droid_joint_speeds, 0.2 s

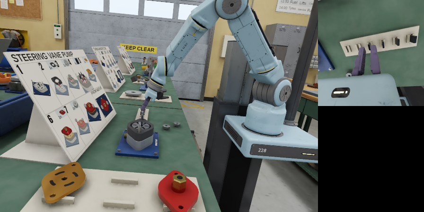R joints 62 40 -42 119 76 30 94, 37 -517 53, 0 -40 -92, -100 0 0, 13. Torso joints 527. Camera 906 -478 312, -96 3 -28, 0 100 9

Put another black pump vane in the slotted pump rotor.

[0.03, 0.09, 0.06, -0.03, 0.17, -0.02, -0.11, 0.82, 0.000]
